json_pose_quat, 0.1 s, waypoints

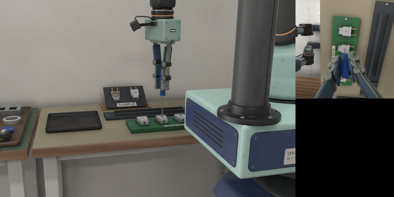R 419 114 986, 2 -1 -100, 94 33 1, 17. Base. Camera -486 393 1179, 94 -24 -25, -25 -97 1
{"arm": {"position": [0.419, 0.114, 0.986], "rotation": [0.010, 0.578, 0.816, -0.001], "gripper": 0.017}, "base": [0.000, 0.000, 0.000]}

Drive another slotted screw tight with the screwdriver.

{"arm": {"position": [0.421, 0.114, 0.985], "rotation": [0.009, 0.812, 0.584, -0.004], "gripper": 0.000}}
